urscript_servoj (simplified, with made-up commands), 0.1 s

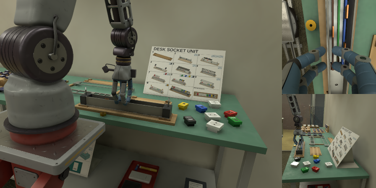R joints 17 19 143 3 18 -20, 603 -91 64, 0 2 -100, 100 1 0, 11, tips 18 -14 146, 18 14 146, -18 14 146, -18 -14 147. Torso joints 392. Base. Camera -65 -368 322, 91 27 -30, 30 -95 4
servoj([0.2943, 0.3261, 2.4990, 0.0463, 0.3225, -0.3449])
rq_move(232)
set_thumb([0.018, -0.014, 0.146])
set_index([0.018, 0.014, 0.146])
set_middle([-0.018, 0.014, 0.146])
set_ring([-0.018, -0.014, 0.147])
set_torso([0.392])
set_base([0.000, 0.000, 0.0000])

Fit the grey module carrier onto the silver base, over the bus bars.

servoj([0.2927, 0.3018, 2.4927, 0.0424, 0.3537, -0.3394])
set_ring([-0.018, -0.015, 0.146])
